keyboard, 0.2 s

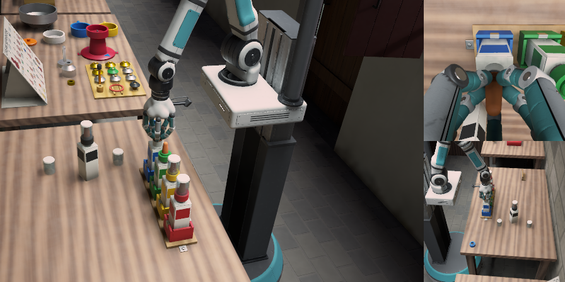R -86 899 1323, 0 100 0, -56 0 -83, 17, tips 0 -18 147, 17 -5 147, 10 13 147, -9 12 147, -17 -5 147. Base. Camera 1093, 6 56 82, 99 -11 0

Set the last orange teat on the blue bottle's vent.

> f1 z3 thumb 0 -2 0 index 2 -1 0 middle 2 3 0 ring -1 3 0 little -2 -1 0
